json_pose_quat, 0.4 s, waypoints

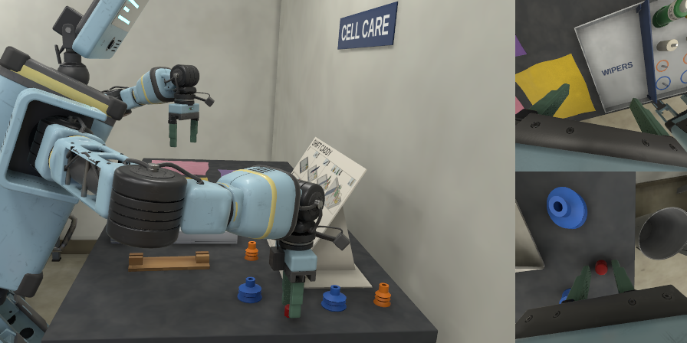R 433 -494 22, 0 0 -100, -25 -97 0, 38. L 469 268 207, 0 -1 -100, -77 -64 1, 110. Base. Camera -8 -1172 462, 45 86 -22, 89 -45 5
{"right": {"position": [0.433, -0.494, 0.022], "rotation": [0.001, 0.992, -0.127, -0.001], "gripper": 0.038}, "left": {"position": [0.469, 0.268, 0.207], "rotation": [0.004, 0.905, -0.426, 0.000], "gripper": 0.110}, "base": [0.000, 0.000, 0.000]}

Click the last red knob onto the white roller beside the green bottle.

{"right": {"position": [0.433, -0.494, 0.012], "rotation": [0.001, 0.992, -0.126, 0.000]}, "left": {"rotation": [0.002, 0.908, -0.420, -0.002]}}
